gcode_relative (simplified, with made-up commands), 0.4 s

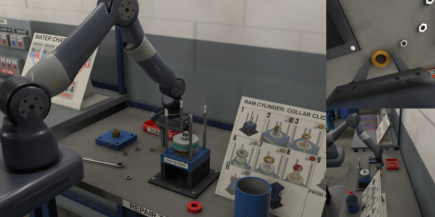R 532 -152 27, 0 0 -100, 0 100 0, 68. Base. Camera -528 -850 665, 77 53 -36, 57 -82 -2

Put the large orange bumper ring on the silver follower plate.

G91 G1 X-0.1 Y0.2 Z-9.6
